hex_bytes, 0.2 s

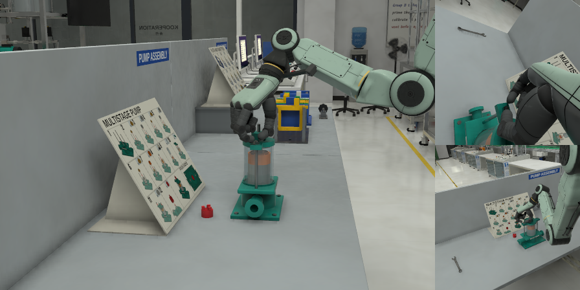R 89 261 1321, 0 100 0, -79 0 -62, 6, tips 22 39 128, 24 75 131, 8 53 90, -14 49 80. Base. Camera 448, 0 20 98, 100 1 0

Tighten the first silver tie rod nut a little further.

7FC7FF835800800800F22800800800800800800800800800800800800800800800
